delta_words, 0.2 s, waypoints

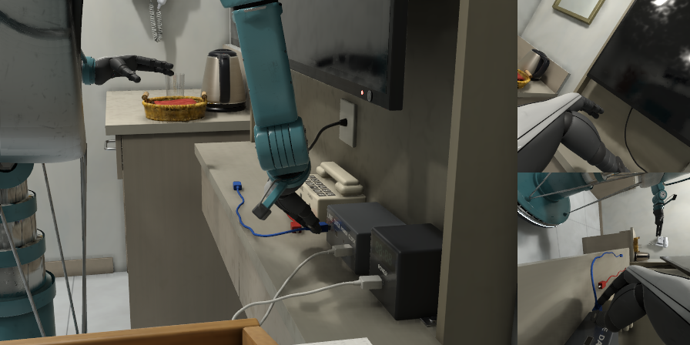R 82 362 1073, 57 78 28, -47 2 88, 6, tips 16 30 124, 16 59 126, 7 44 69. L -242 178 1595, 85 18 -49, -51 11 -85, 96, tips 15 12 123, 21 -106 124, 4 -106 125. Base. Camera 405, 0 25 97, 100 0 0

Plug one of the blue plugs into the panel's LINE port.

R left 2 up 1 tipnear 1 ccw 4 tipleft 1 close 6t501504499i500496499m500500501 L right 0 B500500500
